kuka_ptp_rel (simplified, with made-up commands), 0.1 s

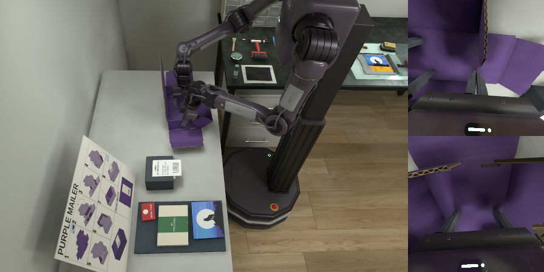R joints 35 9 -46 49 -62 -40 -7, 481 -36 17, -4 24 -97, -98 -18 0, 77. L joints 4 10 -32 85 1 -72 42, 473 94 50, 27 4 -96, -17 99 0, 3. Torso joints 920. Base. Camera 394 1023 1157, -1 -61 -79, -100 -5 5

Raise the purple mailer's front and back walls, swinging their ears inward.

R: GRIP(78.2)
L: GRIP(0.0)
